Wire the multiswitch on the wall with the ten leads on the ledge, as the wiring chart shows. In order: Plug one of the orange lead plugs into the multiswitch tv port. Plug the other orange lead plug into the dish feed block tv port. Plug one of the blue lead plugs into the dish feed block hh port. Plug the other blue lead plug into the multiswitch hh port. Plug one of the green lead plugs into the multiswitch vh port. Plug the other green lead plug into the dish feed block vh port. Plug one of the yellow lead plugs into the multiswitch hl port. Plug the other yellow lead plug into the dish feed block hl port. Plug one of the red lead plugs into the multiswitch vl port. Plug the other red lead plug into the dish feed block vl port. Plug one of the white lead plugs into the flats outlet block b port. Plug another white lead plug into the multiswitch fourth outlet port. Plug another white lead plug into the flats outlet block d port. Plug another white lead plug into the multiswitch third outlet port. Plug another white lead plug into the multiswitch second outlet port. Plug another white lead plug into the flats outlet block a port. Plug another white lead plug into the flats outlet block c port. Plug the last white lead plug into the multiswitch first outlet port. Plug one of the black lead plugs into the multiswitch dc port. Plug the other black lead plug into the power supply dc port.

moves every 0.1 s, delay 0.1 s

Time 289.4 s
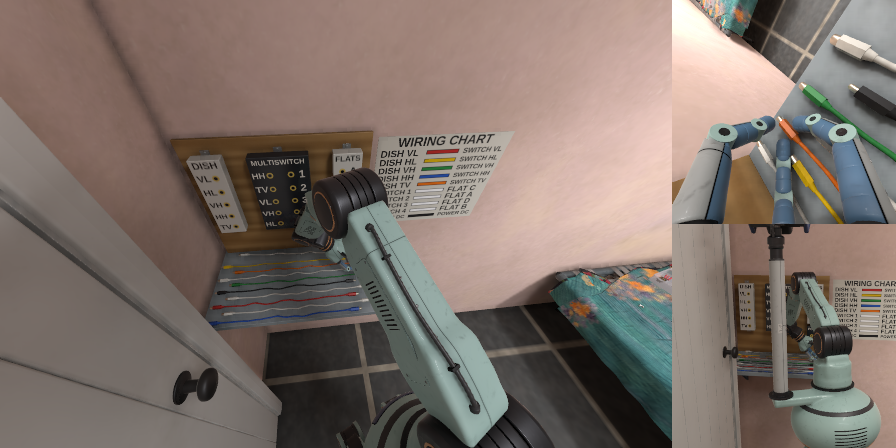C544 R520671381568572510428569491024t500480647i517510646m482509646e506559326 E475543

hold
Rt500505500i496498501m504499501
R500501500
Rt500506500i496498500m504498500
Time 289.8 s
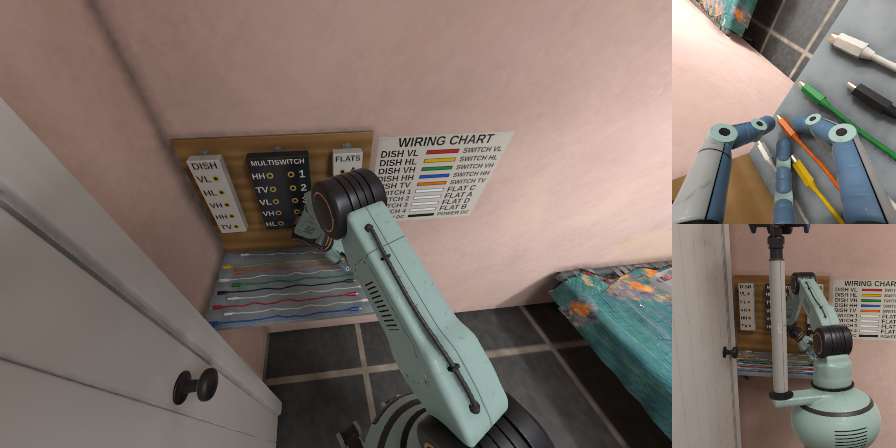C544 R520671381568572510428569491021t500482647i516509647m484509647e506559326 E475543

Rt500505500i494497500m505497500
Rt500505500i495497500m505497500
Rt500505500i495497500m505497500
Rt500505500i499500499m501500499
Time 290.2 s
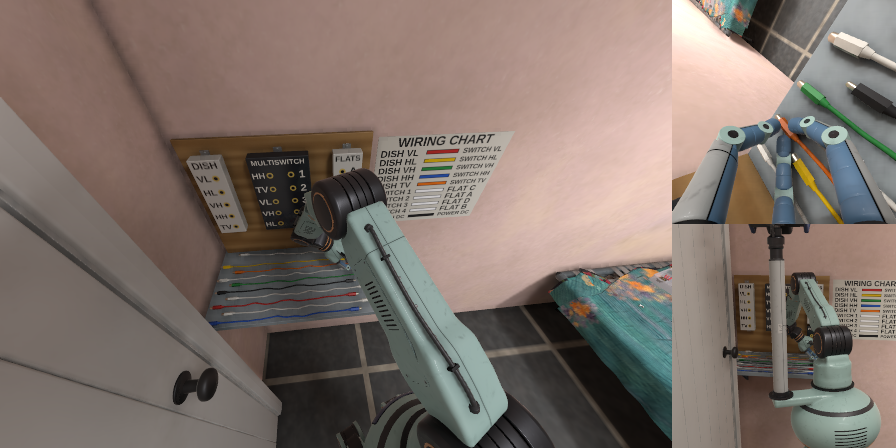C544 R520671381568572510428569491010t500488647i512506648m488506648e506559326 E475543

Rt500505500m501500499
Ri497499499m503499499
R500501500t500507496i487493494m513493494
Rt500516489i475486483m525486483
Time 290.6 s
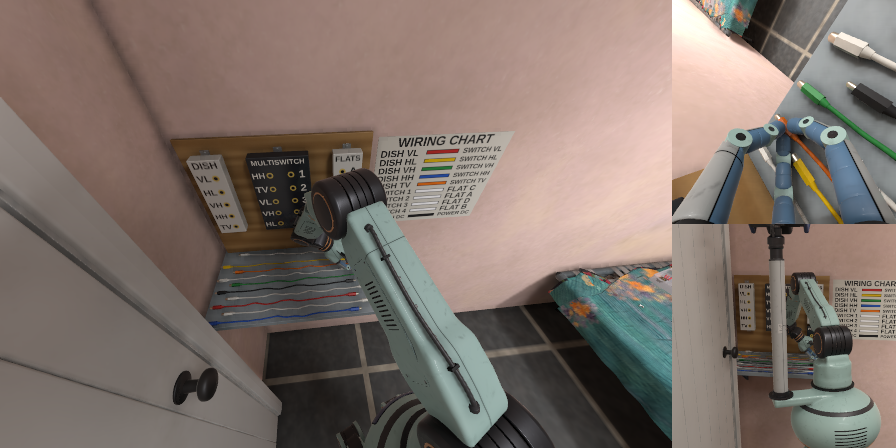C544 R520671381568572510428569491005t500494647i511505647m489506647e506559326 E475543

Rt500524481i466481470m534481470
Rt500519486i471485476m529485476
Rt500524481i464482466m535482467
hold
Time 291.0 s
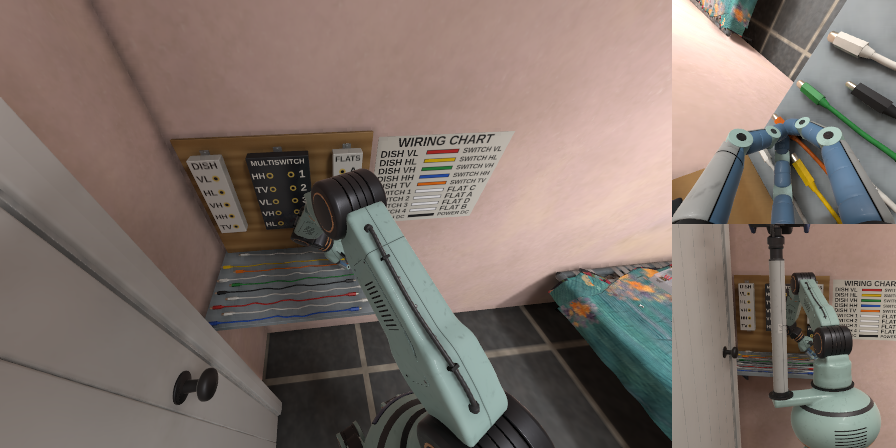C544 R520672381568572510428569491000t500497644i509503646m491502646e506560326 E475543

Rt500523482
hold
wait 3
R500496500
R500490500
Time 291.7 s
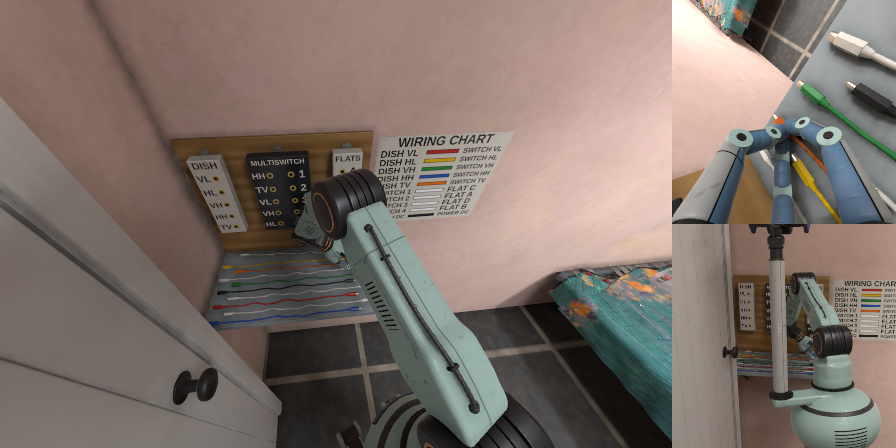C544 R520671381568572510428569491000t500498644i509503646m491502646e506559326 E475543

R499480499500498500500
R498470498499497500500
R496459496498495501500
R495450494498493502500
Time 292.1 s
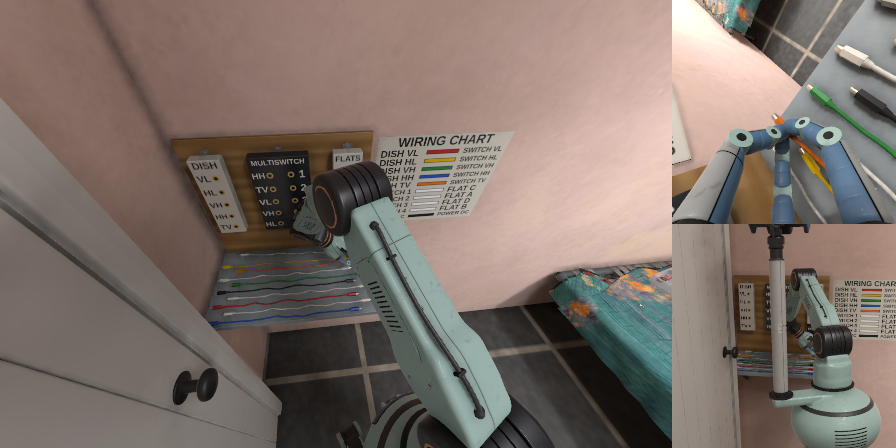C544 R519661381568573512428569488000t500498643i509503646m491502646e508549320 E475543

R494446493498492502500
R493444493498491502500
R493445492499490502500
R493446492499490502500
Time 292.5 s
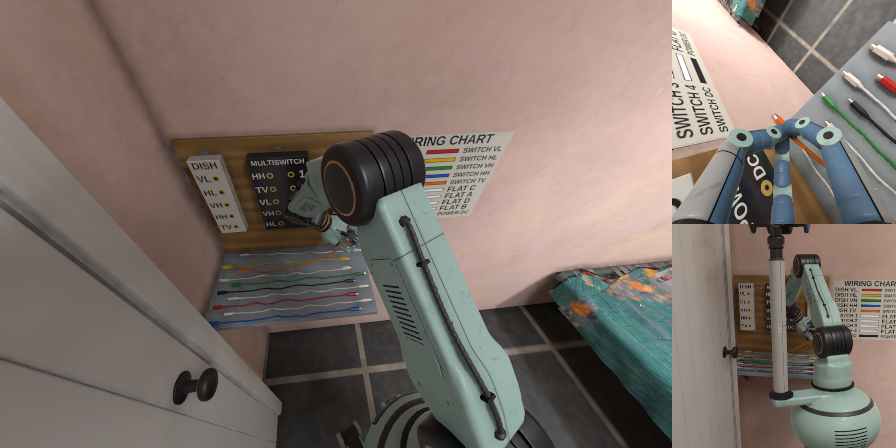C544 R516637378563575519428566476000t500498643i509503646m491502646e515533307 E475543

R492446492498490503500
R490447492498489503500
R487451492499486502500
R483458494499484502500
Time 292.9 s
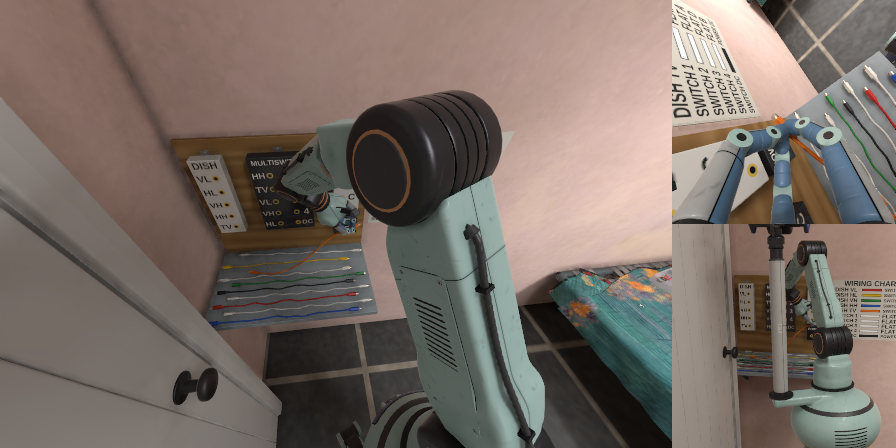C544 R512614375555579528431562463000t500498643i509503646m491502646e522521293 E475543

R478468497499483501500
R474478499499482501500
R471487501499481501500
R470491501499481501500
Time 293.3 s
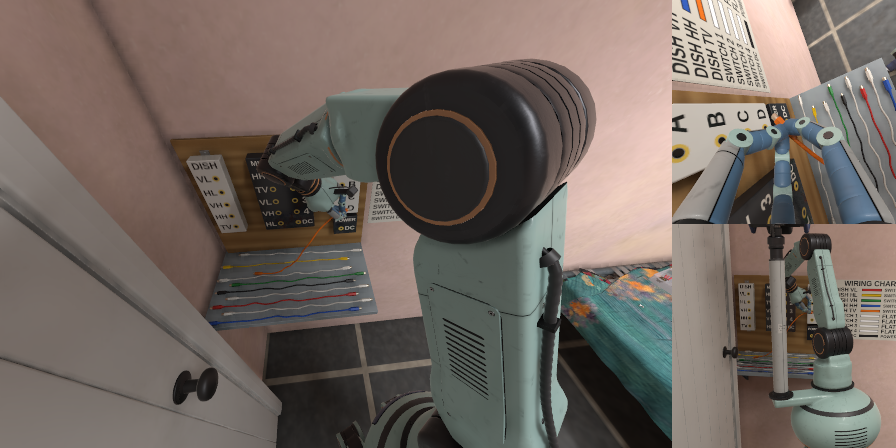C544 R501601374544580541442560445000t500498643i509503646m491502646e525517286 E475543

R470493501500481500500
R470494502500481500500
R469496502500481501500
R469497502500480501500
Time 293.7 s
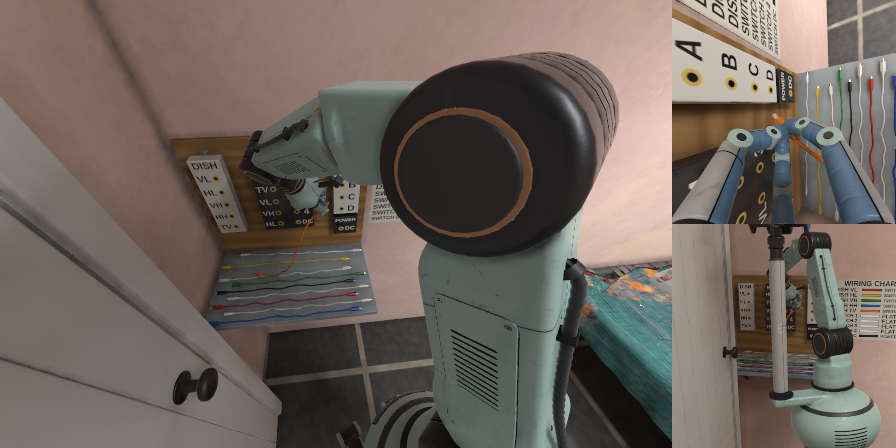C544 R487598375530581551460559430000t500498643i509503646m491502646e524516283 E475543

R470497502500481501500
R469496502500481501500
R468497502500480501500
R469497502501480501500
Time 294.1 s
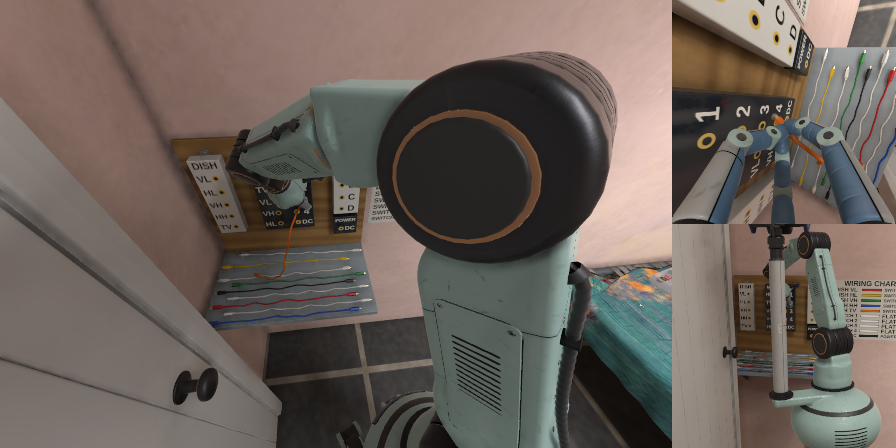C544 R473597376514581557482559421000t500498643i509503646m491502646e523516283 E475543

R470497501501481501500
R470498501501481500500
R473499504501484500500
R479499506501488501500
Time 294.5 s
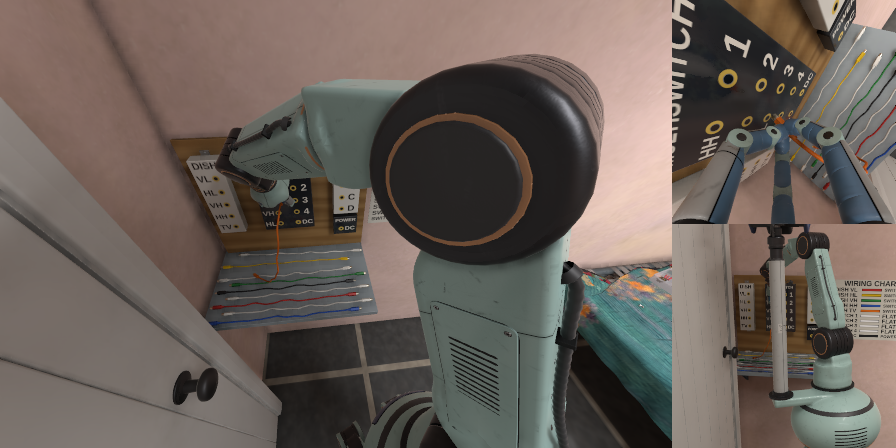C544 R459596377497580560505560420000t500498643i509503646m491502646e522517284 E475543

R488498507500492501500
R495499506
R498500504
hold
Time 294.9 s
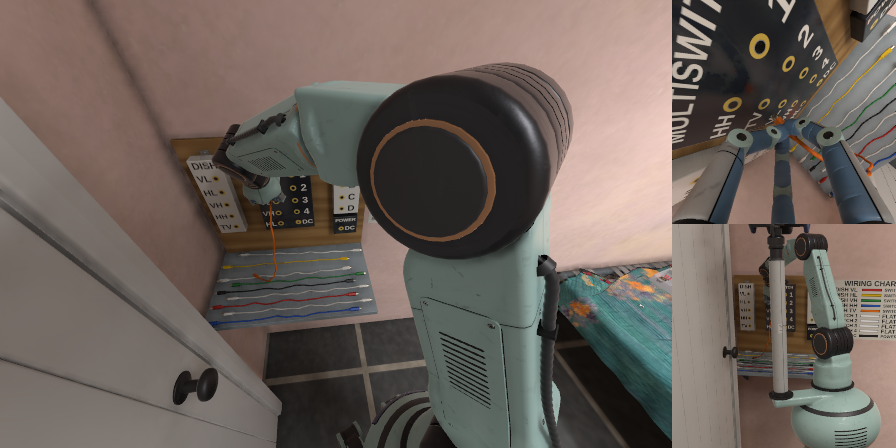C544 R454596379490580559512560421000t500498643i509503646m491502646e520518285 E475543

hold
hold
R501499503
R501499506
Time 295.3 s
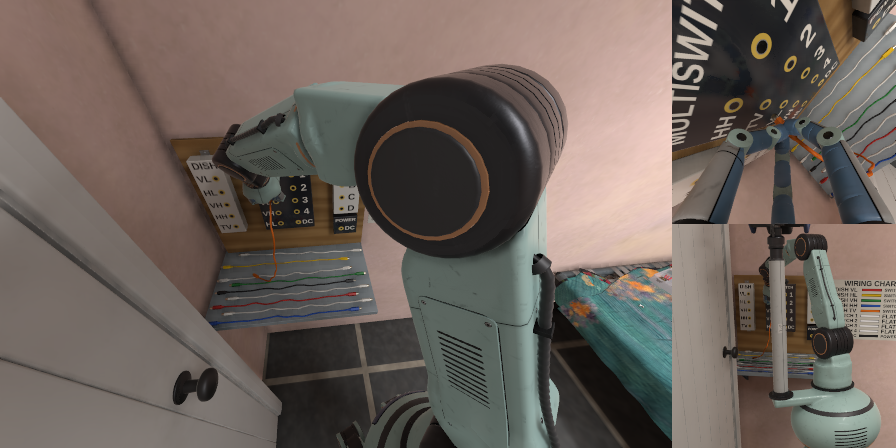C544 R454595380490580559512560421000t500498643i509503646m491502646e520518285 E475543

R502499508
R502498508500501500500
R501499507
R500500506
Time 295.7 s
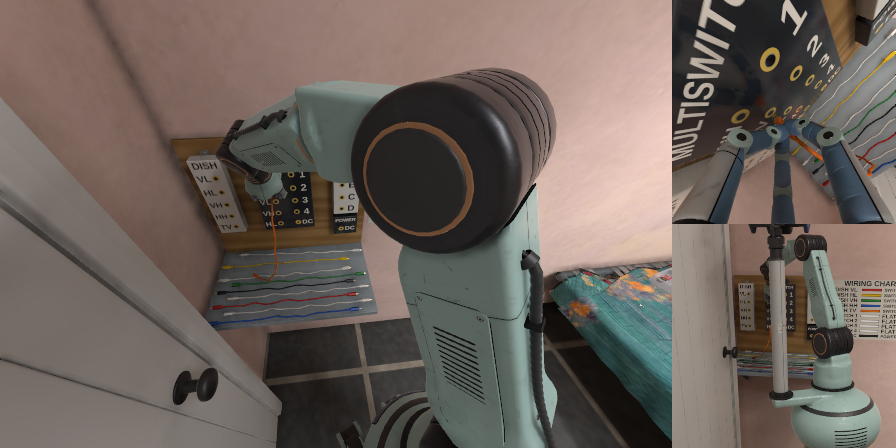C544 R455595383491580559511560421000t500498643i509503646m491502646e520519287 E475543

R499500505
R499500505
hold
hold
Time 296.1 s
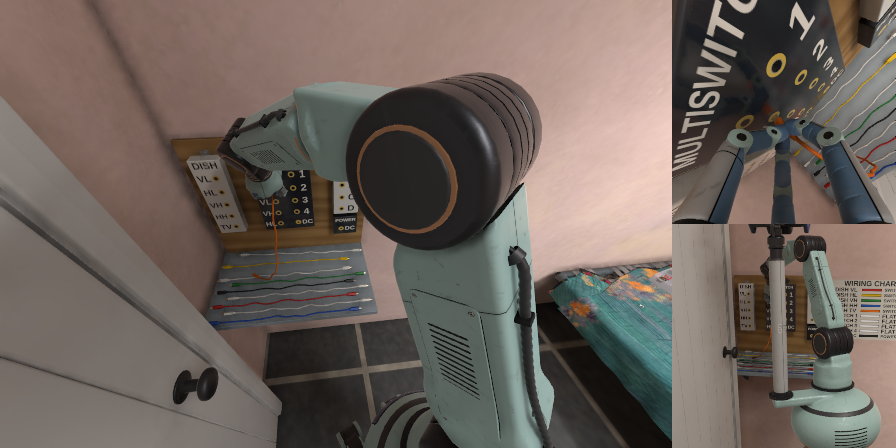C544 R455595385491580559511560421000t500498643i509503646m491503646e519520288 E475543

R499500505502500501500
R498500508503500501500
R498500510504500500500
R499500512504500500500
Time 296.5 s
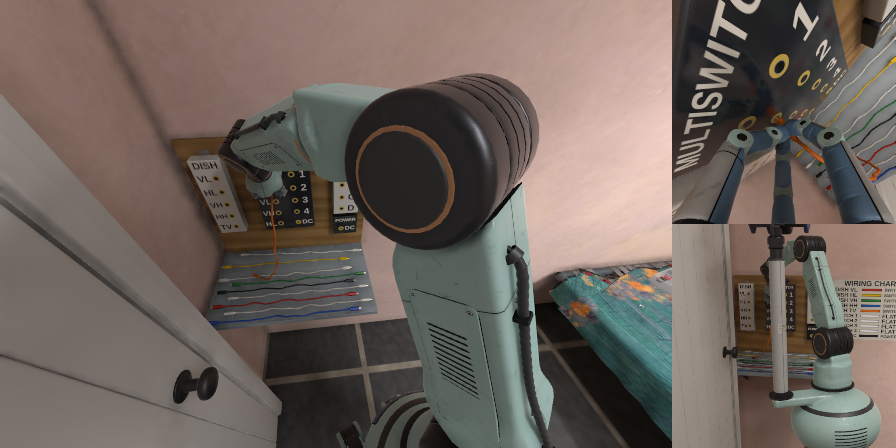C544 R454595387491578562511562423000t500499643i508505646m491504646e519520289 E475543

hold
R500500507t500520484
hold
hold
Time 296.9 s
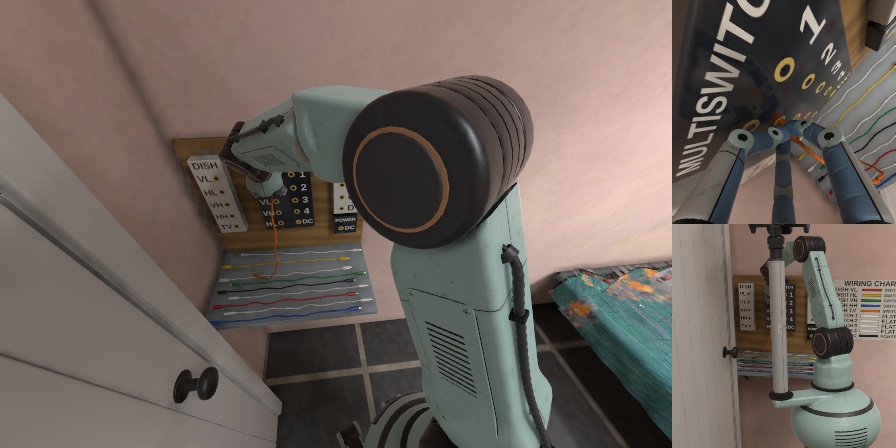C544 R454595388491577563511563423000t500500642i508505646m491504646e518520289 E475543

hold
R500500501
R501500497
R501500496
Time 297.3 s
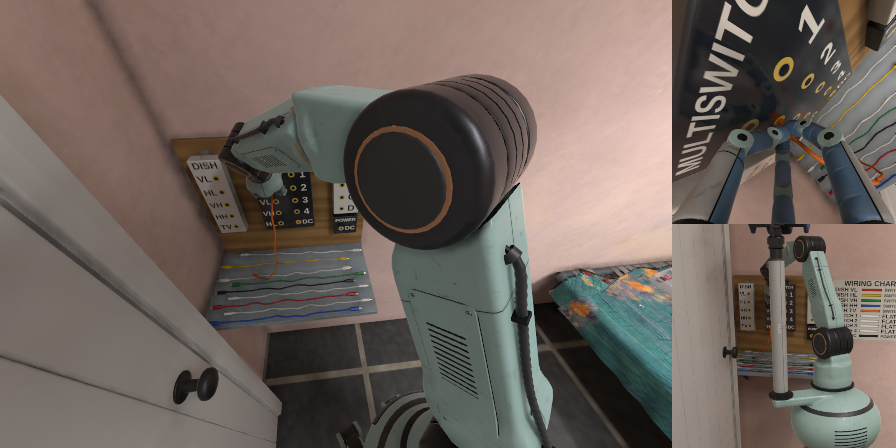C544 R454595386490577563511564424000t500499643i508504646m491503646e519520288 E475543

hold
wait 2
R500500499
hold
hold
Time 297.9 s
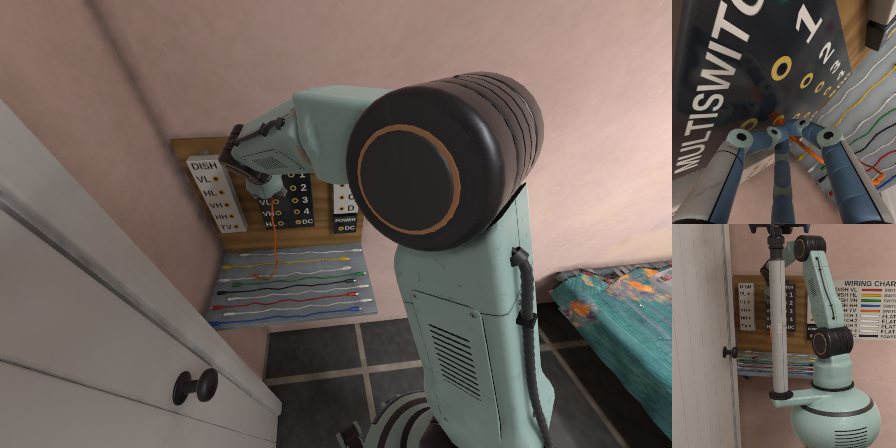C544 R454595386490577563511564424000t500498643i508503646m491502646e519520288 E475543

hold
R500500500
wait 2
Rt500521483i466482467m535483467
Rt500520484i467483468m534484468
Rt500511490i475488479m526489479
Rt500497499i492498494m509498494
Rt500487503i504505501m497506501
Rt500488503i505506502m495507502
Rt500490503i505506502
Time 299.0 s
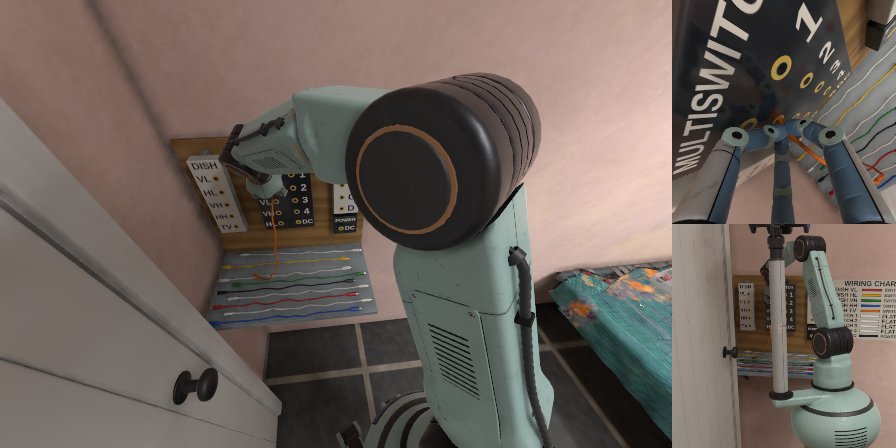C544 R454595386490577563511564424004t500491644i510504645m490504646e519520288 E475543

hold
Rt500499501i501501501m499502501
Rt500500501i499499500m501500500
Rt500501502
R500500500t500501501m502499499
R500500499t500499501i501500499m500500499
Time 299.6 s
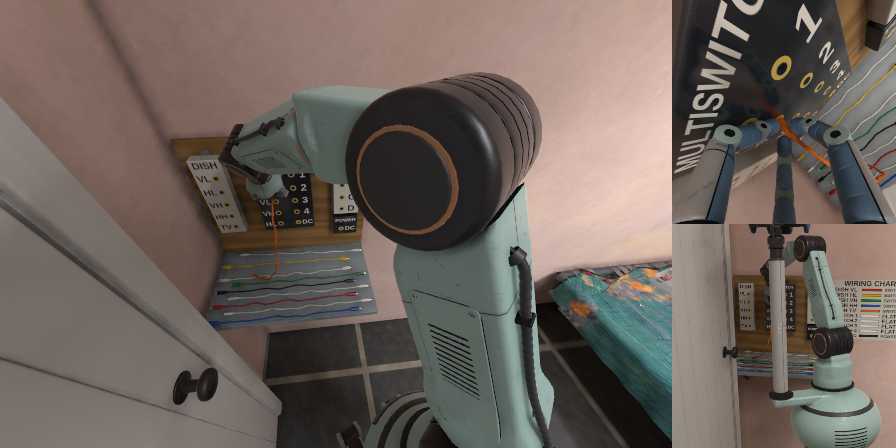C544 R454595386490577563511564424014t500486647i513508647m486509647e519520288 E475543

R501499497
R501498494t500497500i502501500m498501500
R501495493
R500493494t500494499i504502500m495502500
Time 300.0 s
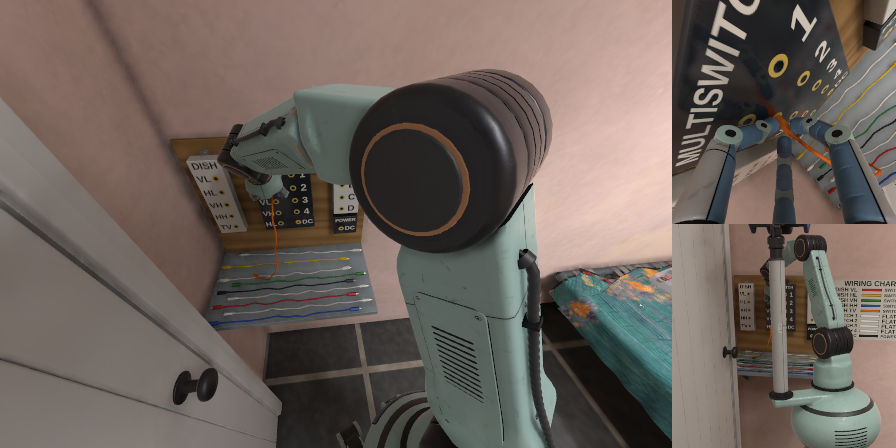C544 R455594384490577563511564424017t500484647i514509647m486509647e520519286 E475543

R499493495t500495500i504502500
R497492495500499500500
R488491491499498499500
R476491486499496498500
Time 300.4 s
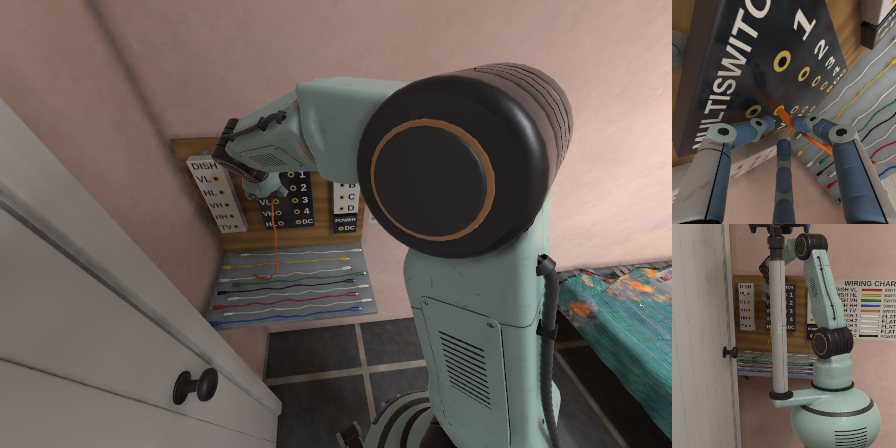C544 R452590381490577563512564424026t500479647i518511647m482510647e520518285 E475543

R465499483498493497500
R459508482497491497500
R459521484496490497500
R464532487496490496500
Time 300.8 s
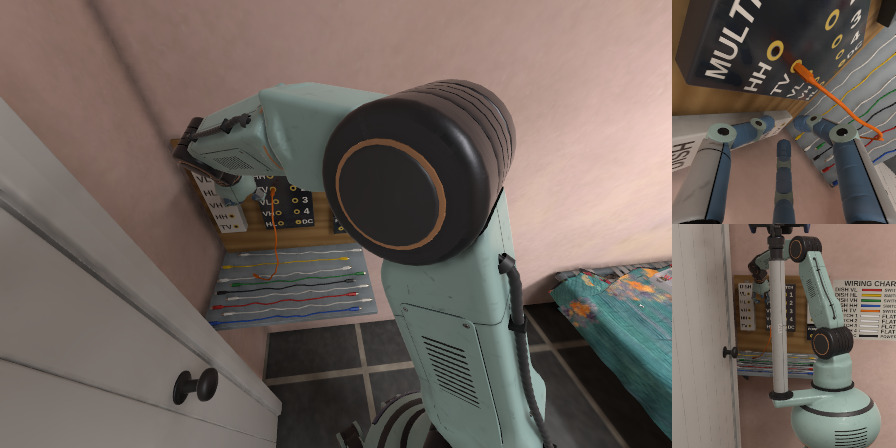C544 R436594374486580558525560424026t500479647i518511647m481510647e512522287 E475543

R471540490496490496500
R476545491496489496500
R481546494496489496500
R485550495496489497500
